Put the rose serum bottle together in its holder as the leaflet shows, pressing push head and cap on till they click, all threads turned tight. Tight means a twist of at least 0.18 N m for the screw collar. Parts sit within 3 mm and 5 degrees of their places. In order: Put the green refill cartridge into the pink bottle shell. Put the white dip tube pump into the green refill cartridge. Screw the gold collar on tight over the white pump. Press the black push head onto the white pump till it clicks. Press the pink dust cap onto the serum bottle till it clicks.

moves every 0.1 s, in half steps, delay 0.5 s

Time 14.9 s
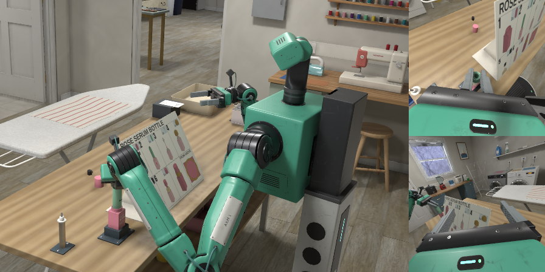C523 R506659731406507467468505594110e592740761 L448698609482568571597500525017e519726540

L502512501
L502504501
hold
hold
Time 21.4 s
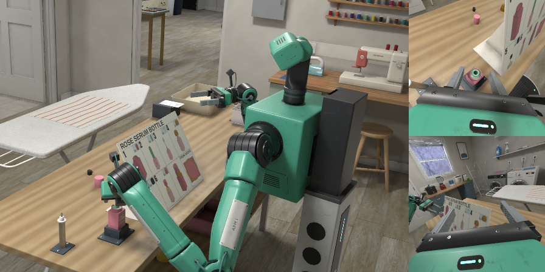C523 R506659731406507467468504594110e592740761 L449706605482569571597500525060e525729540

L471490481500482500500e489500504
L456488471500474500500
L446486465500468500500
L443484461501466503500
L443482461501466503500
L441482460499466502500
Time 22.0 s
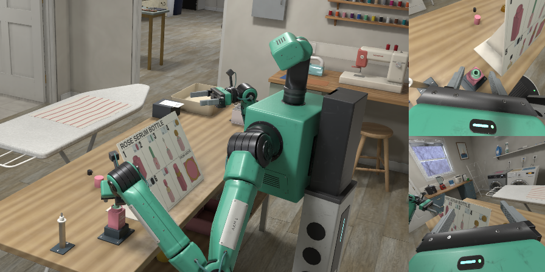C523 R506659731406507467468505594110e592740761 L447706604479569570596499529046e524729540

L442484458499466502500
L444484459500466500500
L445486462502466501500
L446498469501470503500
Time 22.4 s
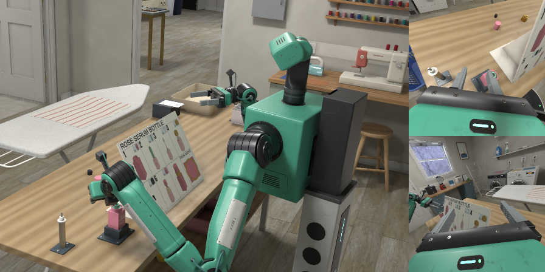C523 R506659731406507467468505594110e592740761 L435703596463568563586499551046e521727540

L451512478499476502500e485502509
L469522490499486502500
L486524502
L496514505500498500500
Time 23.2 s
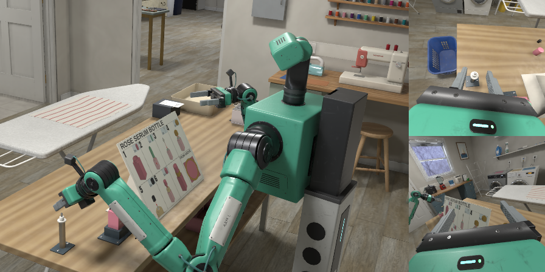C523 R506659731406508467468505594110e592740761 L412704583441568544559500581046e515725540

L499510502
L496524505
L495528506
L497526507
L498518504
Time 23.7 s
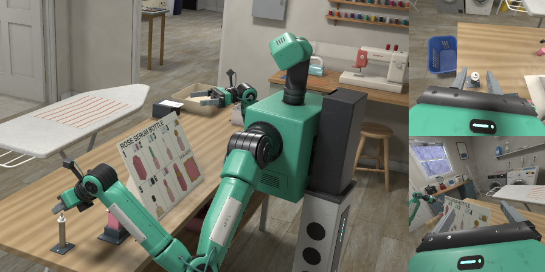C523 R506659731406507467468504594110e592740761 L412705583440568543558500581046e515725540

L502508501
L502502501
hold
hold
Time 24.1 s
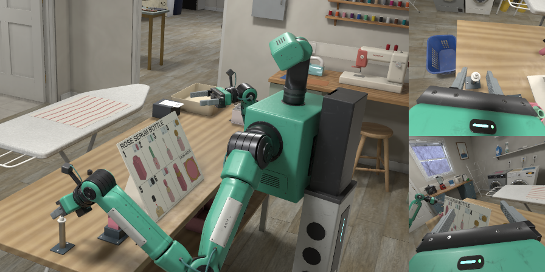C523 R506659731406507467468505594110e592740761 L410711584441568543558499581046e517727542

L504496500500500500463
hold
hold
L502498501
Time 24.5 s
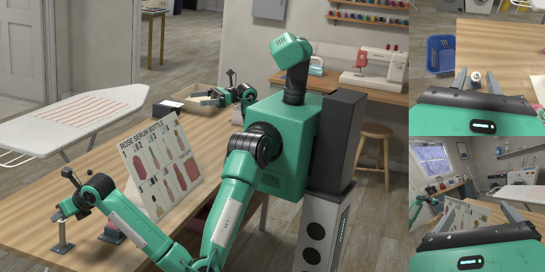C523 R506659731406507467468504594110e592740761 L410713585440568543558500581046e517728542

hold
hold
L502480501500500500496
L502460501
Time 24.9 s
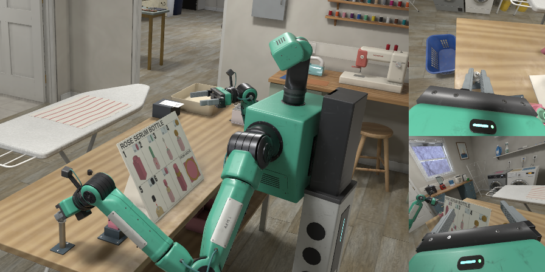C523 R506659731406507467468505594110e592740761 L410713585441568543558499581013e517728542

L502438501
L504424500
L504416500
L504414502e457458489
L504414502499502502500
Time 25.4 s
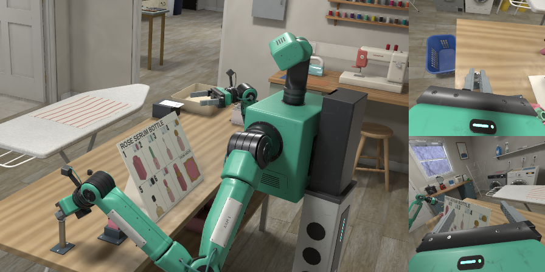C523 R506659731406507467468505594110e592740761 L410709585441568543558499581013e515726541

L509420504499504502500
L531442518500514500500
L554468535500528500500
L567490541500534500500
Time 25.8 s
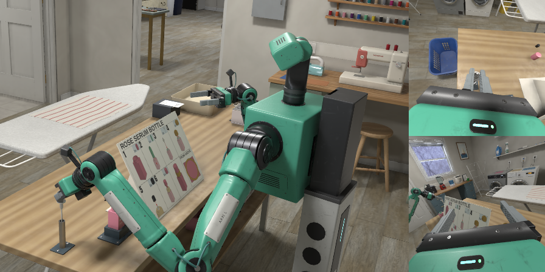C523 R506659731406507467468504594110e592740761 L410692585441568543558499581013e507717538

L569500542500534500500
L569504542501536498500
L571504543501536498500
L571504543500536500500
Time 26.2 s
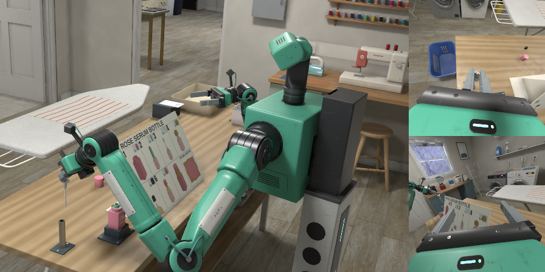C523 R506659731406507467468504594110e592740761 L416679589445568549567500574013e502711536

L571504543500536500500e517496486
L570506540501536498500e517492481
L567506537501532498500
L546514525500522500500
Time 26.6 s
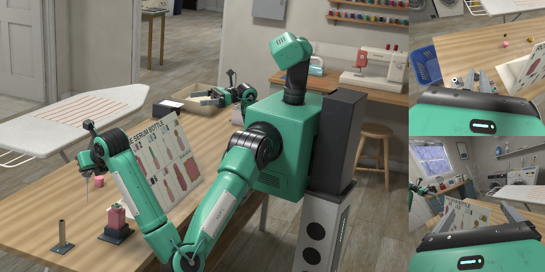C523 R506659731406507467468504594110e592740761 L431680598460568562584500554013e505715537

L525522513500512500500
L511516505
hold
hold
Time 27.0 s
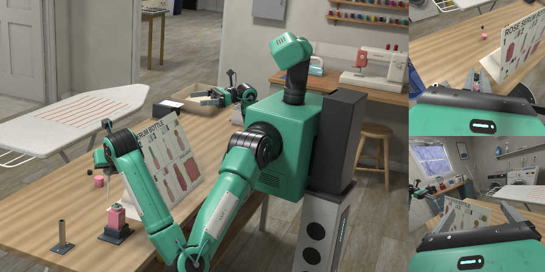C523 R506659731406507467468504594110e592740761 L446681607478568570595500530013e508715535

hold
hold
L502500501
L502504501
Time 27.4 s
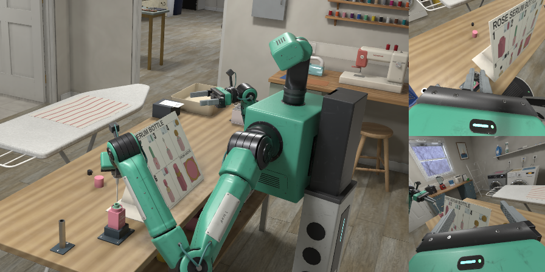C523 R506659731406507467468505594110e592740761 L449685608482568571597499525013e510718536

L504508502
L504508502
L503508499
L503508499
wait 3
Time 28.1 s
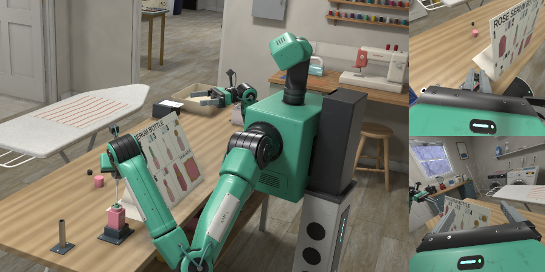C523 R506659731406507467468505594110e592740761 L449686608482568571597500525013e511719537

L504516502
L502536501
L502550501
L503554499
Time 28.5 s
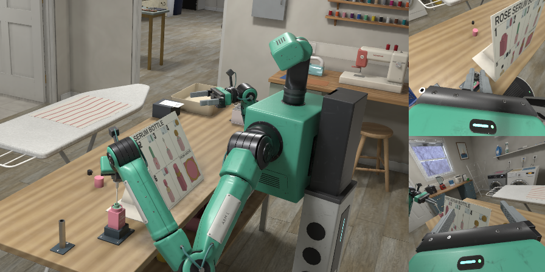C523 R506659731406507467468505594110e592740761 L448688608482568571597499525013e512720537

L504548500
L504538502
L502532501
L502528501
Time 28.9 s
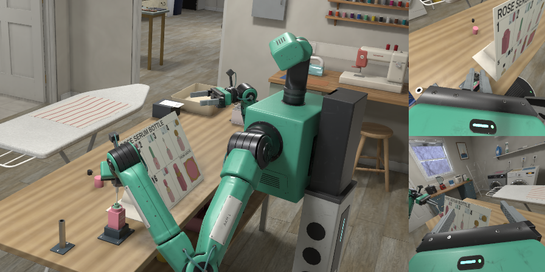C523 R506659731406507467468505594110e592740761 L448695608482568571597499525013e516724539

L502520501
L503512499
L504504500
hold
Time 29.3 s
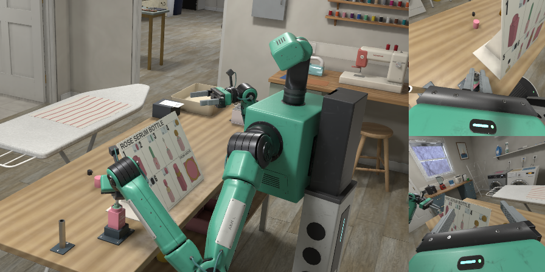C523 R506659731406507467468505594110e592740761 L449705608482568571597499525013e522729541

hold
hold
L502500501500500500540
L502500501500500500540
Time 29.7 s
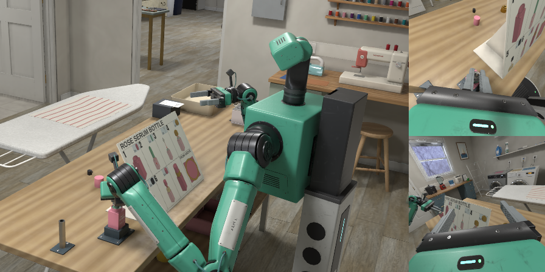C523 R506659731406507467468504594110e592740761 L449708608482568571597500525013e525730541

L502498501500500500540
L502496501500500500520
hold
hold
L504490495
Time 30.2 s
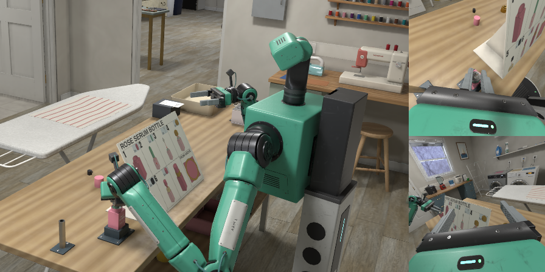C523 R506659731406507467468505594110e592740761 L449709608482568571597500525040e525730541

L507478490
L507470485
L507468484
L505476489
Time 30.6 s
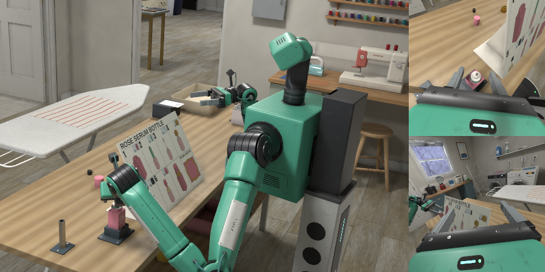C523 R506659731406507467468505594110e592740761 L448709608482568571597499525060e525730541

L504488495
hold
hold
hold
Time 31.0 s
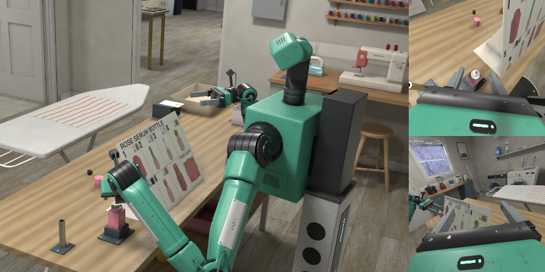C523 R506659731406507467468504594110e592740761 L449703605482568571597499525060e523728540

hold
R492500514505496498460 L502498501
R477502527511490494460
R464504541519484491470
R455506550522480490500
R455508552525478489500
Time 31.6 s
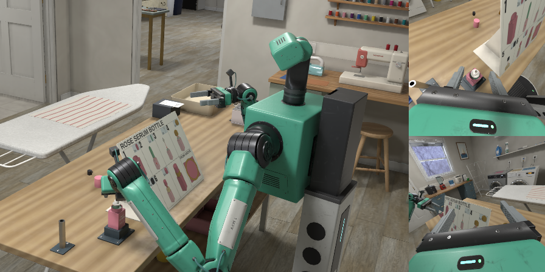C523 R506659731406507467468505594110e592740761 L450702605482568571597499525060e523727539

R455510550525480489500e475448546
R457512546525480489500e470450537
R457514542525478489500e469448534
R458518540525480487500e469448530
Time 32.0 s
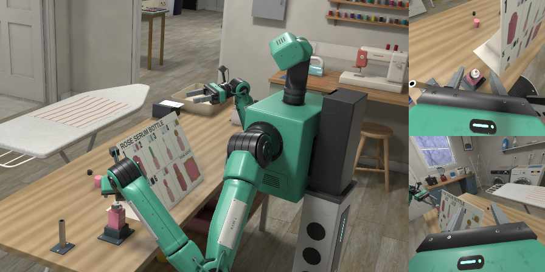C523 R498661739411518459457495590065e590732772 L449702605482568571597499525060e523727539

R459520537525480487500e467450525
R462522531527478488500e465452519
R463526529527478488500
R462528525525480489500
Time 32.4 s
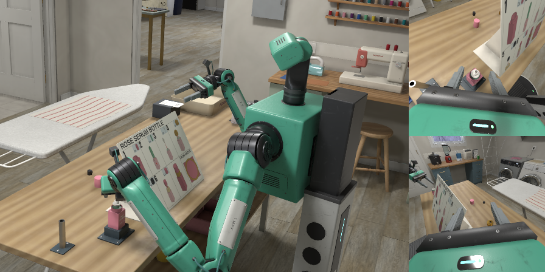C523 R487664750421534449442483579065e584720782 L449702605482568571597499525060e523727539

R463530523525480489500
R467532520527478488500
R468534516527478488500
R471536511527480488500
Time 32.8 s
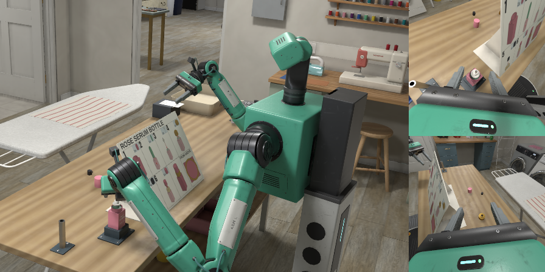C523 R478669757434552446427475564065e577709786 L449702605482568571597499525060e523727539

R471540507527480488500
R472542505525480489500
R475544502525478489500
R477546498527478488500
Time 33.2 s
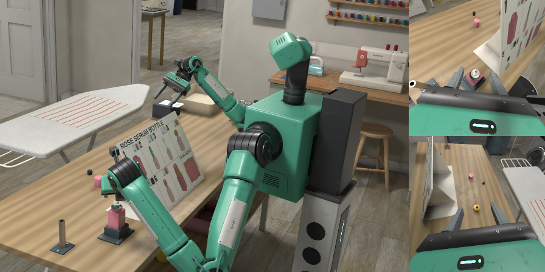C523 R470677762449568448415471545065e569699788 L449702605482568571597499526060e523727539

R476548494527480488500
R479550488525480487500e461482476
R480552486525478487500e462486472
R480554482526478490500e464488473
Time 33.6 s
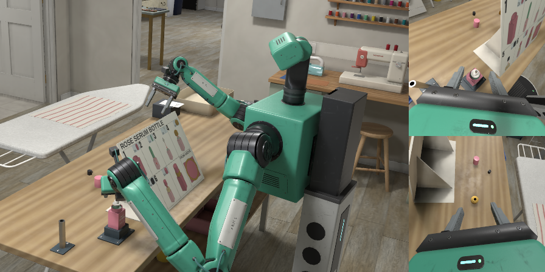C523 R463687762464582455407472524065e561692786 L449702605482568571597499525060e523727539

R483554479526480490500e467490472
R485556476525480489500
R484558473525478489500
R485562469525478489500
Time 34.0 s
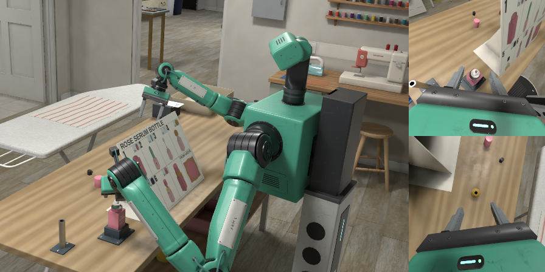C523 R457699760479592468402479503065e553688781 L449702605482568571597499526060e523727539

R489562466525480489500
R491562472519484491500
R494558480513490495500
R500550491507494499500
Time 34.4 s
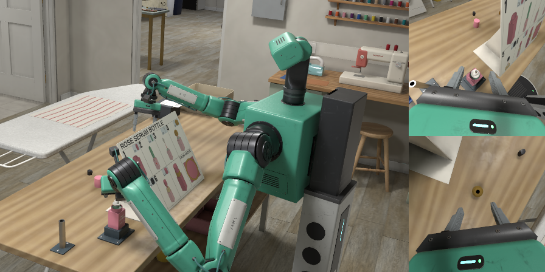C523 R453712755492598484402489484065e546686775 L449702605482568571597499525060e523727539

R503536497
R503518499500500500500
hold
hold
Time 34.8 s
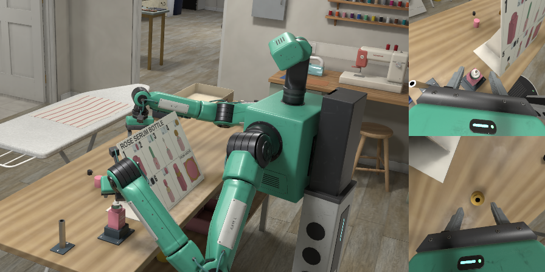C523 R450726749500600499404499471065e540687768 L449702605482568571597499525060e523727539

hold
hold
hold
hold
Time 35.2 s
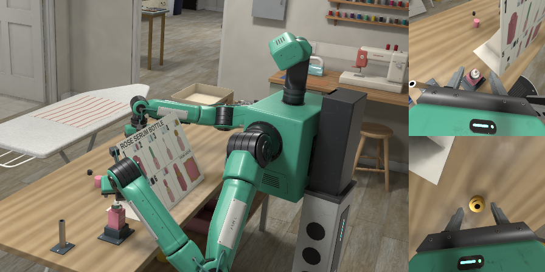C523 R450731748500600500405500470065e541689767 L449702605482568571597499525060e523727539

R505496502
hold
R504498500
Re497506492
hold
R502500501
R502512501
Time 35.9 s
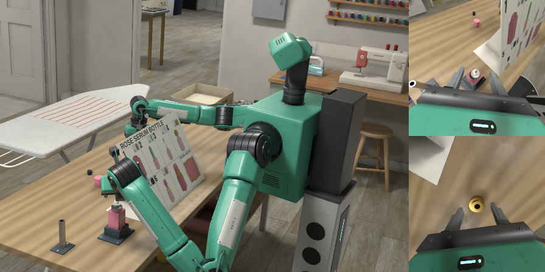C523 R451731748500600500405500470065e541689767 L449702605482568571597499525060e523727539

R502526501
R502532501
R502530501
R502522501
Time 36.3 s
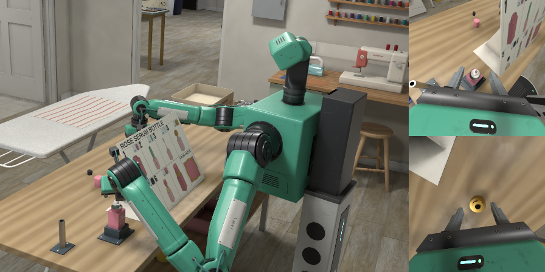C523 R451731748500600500405500470065e541690767 L449702605482568571597499525060e523727539

R502512501
hold
hold
R503498499502500501469
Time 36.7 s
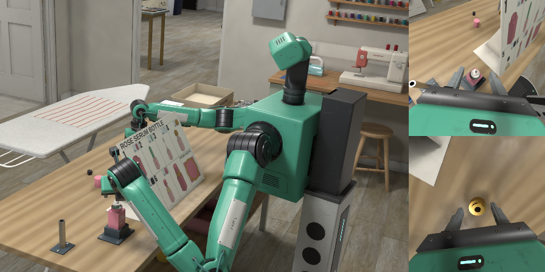C523 R450737748500600500405500470065e541692766 L449702605482568571597499525060e523727539

hold
hold
hold
hold
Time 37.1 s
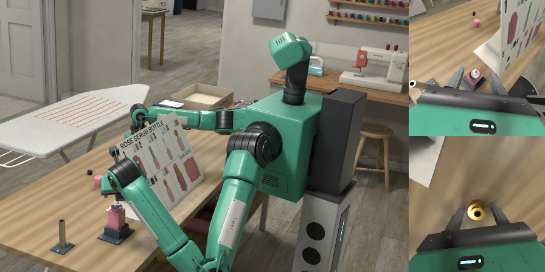C523 R450739748500600500405500470065e542693766 L449702605482568571597499525060e523727539

R502496501500500500493
hold
hold
hold
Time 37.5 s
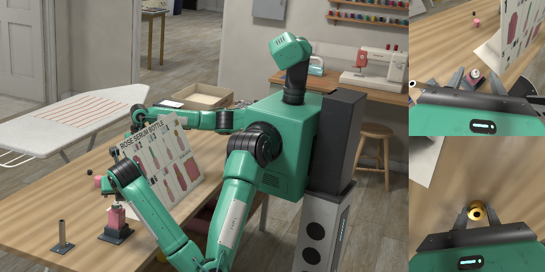C523 R450740748500600501405500470041e542693766 L449702605482568571597499525060e523727539

hold
R504492502 L502490501
R504484502e497488497 L502482501e495486502
R502474501e498476495 L504476500e498476504
R503468499e498468495 L504468500e501470503
R504462500e497464497 L504462500e497462501
R502456501e497458497 L502456501e496458500
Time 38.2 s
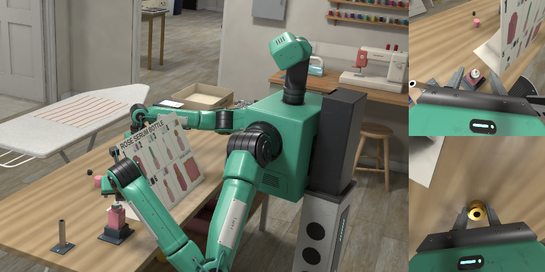C523 R450739748500600501405500470041e541693766 L449702605482568571597499525060e522727539

R502450501e496454498 L502450501e492454499
R503450499e496454498 L502448501e492454499
R504454500e497458497 L504452502e494456499
R504458502e497460497 L504458502e498458499
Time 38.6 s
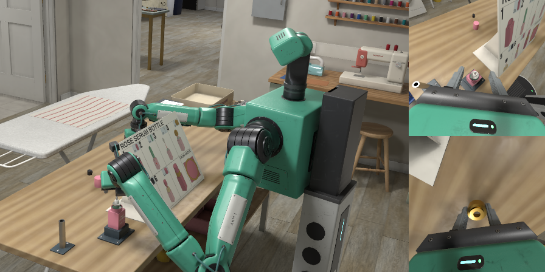C523 R450733748500600501405500470041e542686766 L450696605482568571597499525060e523721540

R502460501e497460497 L503460499e498460499
R502458501e497460497 L503458499e496460500
R503458499e497460497 L504460502e497460501
R504458500e497460497 L504458502e497460501
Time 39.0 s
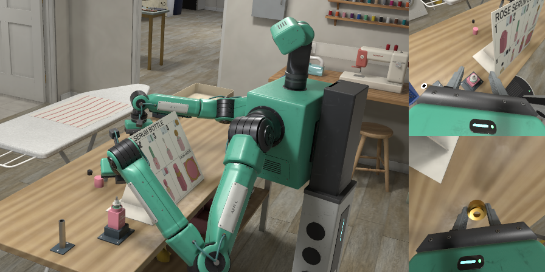C523 R450723748500600501405500470041e541677766 L449685605482568571597499525060e522711539

R504460500e497460497 L504458500e497460501
R504462502e497460497 L503460499e498460499
R502462501e497460497 L502462501e498460499
R502460501e497460497 L502460501e497460501
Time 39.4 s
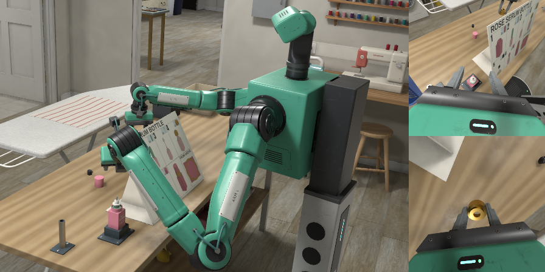C523 R450714748500600501405500470041e541668766 L449677605482568571597499525060e522702539

R503456499e497460497 L504456502e496458500
R504456500e497460497 L504456500e496460500
R504462500e497462497 L504462500e499462502
R502460501e497460497 L504460502e497460501
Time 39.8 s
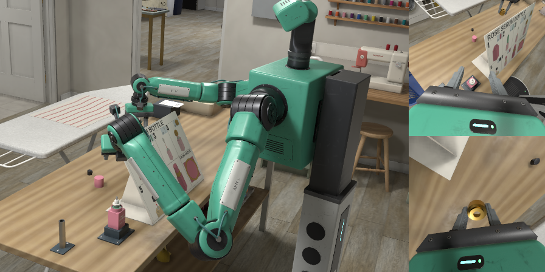C523 R450705749500600501405500470041e541659766 L449668605482568571597499525060e522694539

R502460501e495460496 L504460502e496458498
R502460501e497460497 L502460501e496460498
R504462500e497462497 L503460499e497462501
R504460500e497462497 L504460500e497462501
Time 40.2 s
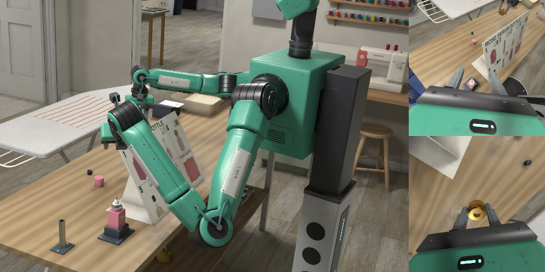C523 R450696748500600501405500470041e542651766 L449659605482568571597499525060e522685539

R504462500e497462497 L504462502e497462501
R504460502e495460496 L504460502e497460501
R502458501e495458496 L503458499e497458501
R503458499e495458496 L504458500e497458501
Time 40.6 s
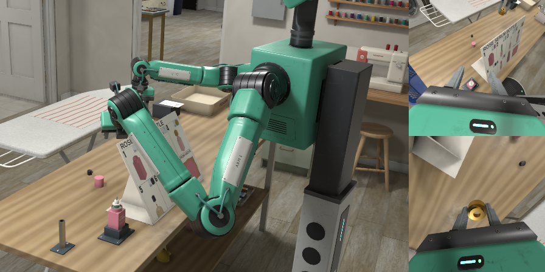C523 R450688748500600501405500470041e541642766 L449651605482568571597499525060e521676539

R504458500e497460497 L504460502e497460501
R504458502e497460497 L504458502e496458500
R504460502e496460494 L504460500e498458499
R502460501e496460494 L504458500e498458499
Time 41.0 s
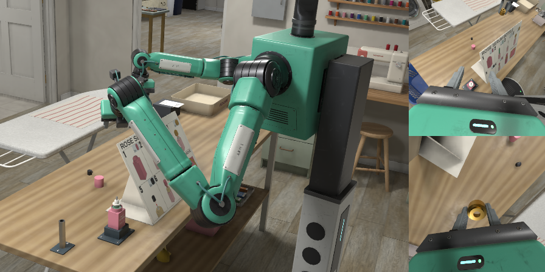C523 R450680748500600501405500470041e541634766 L449642605482568571597499525060e522668539

R504460500e495460496 L502458501e496460500
R504458500e497458497 L502458501e496460500
R504460502e497458497 L504460502e497460501
R502464501e496460494 L504464500e501462503
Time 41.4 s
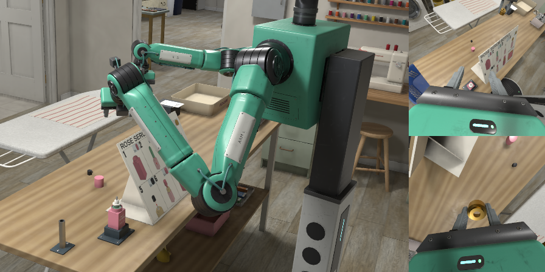C523 R450671748500600501405500470041e542625766 L449634605482568571597499525060e522659539

R504472500e496466494 L504472500e505466502
R504480500e498476495 L504480500e502476501
R504486502e495488496 L504488502e496486500
Le494494499
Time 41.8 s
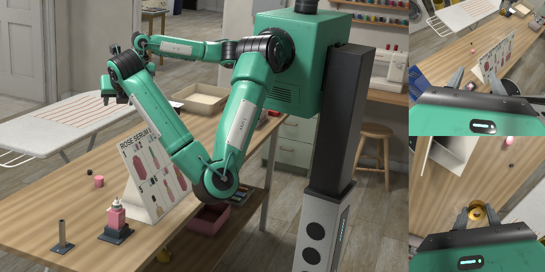C523 R450662748500600501405500470041e542616766 L449625605482568571597499525060e522650539

hold
hold
hold
hold
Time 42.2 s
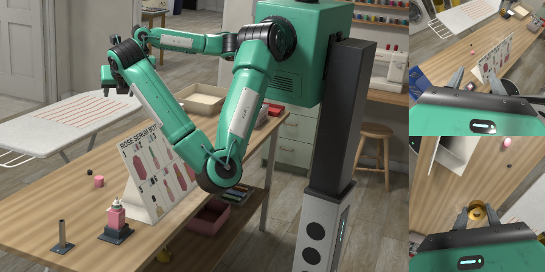C523 R450657748500600501405500470041e542611766 L450620605482568571597499525060e523645540

L504496500 B500500503
B500500511
B500500521
B500500530
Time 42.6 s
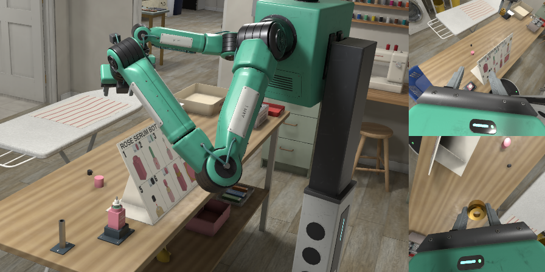C523 R450657748500600501405500470041e542611766 L449620605482568571597499525060e523645540

B500500539
B500500548
B500500556
B500500562
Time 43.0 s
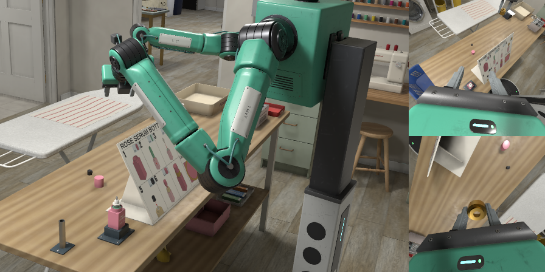C523 R447657744500600500406500467041e538611764 L451620600479568571596500529060e527645537

B500500567
B500500572
B500500576
B500500578
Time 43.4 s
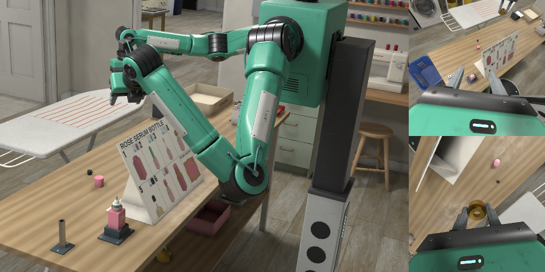C523 R435657721500600501411500453041e522611754 L459620579469568567591499542060e544645528

B500500579
B500500579
B500500577
B500500574
